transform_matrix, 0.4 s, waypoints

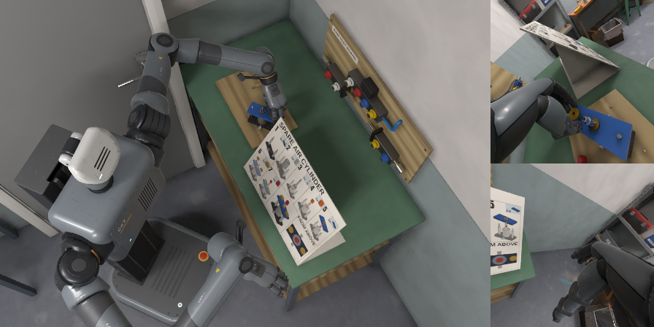R 504 1 296, 0 0 -100, 100 0 0, 96, tips 17 -13 122, 29 106 124, 6 107 125, -18 107 121. L 277 600 112, 0 1 -100, -79 61 1, 27, tips 17 -25 124, 25 -69 125, 6 -68 124, -13 -40 66. Camera 621 -265 1745, -20 35 -91, 91 41 -4
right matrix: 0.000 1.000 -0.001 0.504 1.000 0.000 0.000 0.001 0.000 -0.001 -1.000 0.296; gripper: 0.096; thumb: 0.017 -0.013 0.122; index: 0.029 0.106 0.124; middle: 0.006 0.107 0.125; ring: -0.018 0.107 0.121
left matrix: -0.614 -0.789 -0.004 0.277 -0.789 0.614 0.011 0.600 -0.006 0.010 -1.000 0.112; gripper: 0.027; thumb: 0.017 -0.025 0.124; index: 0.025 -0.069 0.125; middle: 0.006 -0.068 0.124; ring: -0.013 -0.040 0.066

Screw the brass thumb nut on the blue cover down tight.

right matrix: 0.000 1.000 0.000 0.505 1.000 0.000 0.000 0.001 0.000 0.000 -1.000 0.296
left matrix: -0.656 -0.755 0.008 0.278 -0.755 0.656 0.007 0.600 -0.011 -0.002 -1.000 0.111; gripper: 0.004; thumb: 0.017 -0.035 0.121; index: 0.025 -0.062 0.123; middle: 0.006 -0.063 0.123; ring: -0.013 -0.040 0.064
